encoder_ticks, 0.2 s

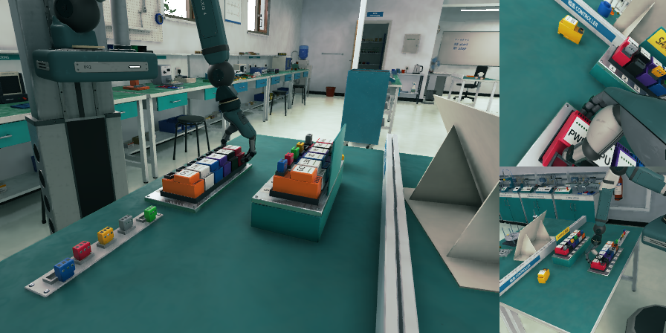R joints -37 52 116 -4 18, 403 286 838, -36 -4 -93, 87 34 -35, 61, tips 13 2 124, 20 77 125, 4 79 125. Torso joints 742. Base. Camera 1078 -354 1128, -65 68 -34, 71 70 3
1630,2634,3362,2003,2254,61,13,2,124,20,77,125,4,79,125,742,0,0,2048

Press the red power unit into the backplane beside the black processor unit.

1629,2626,3396,1952,2252,66,13,-2,124,20,80,125,4,82,125,742,0,0,2048
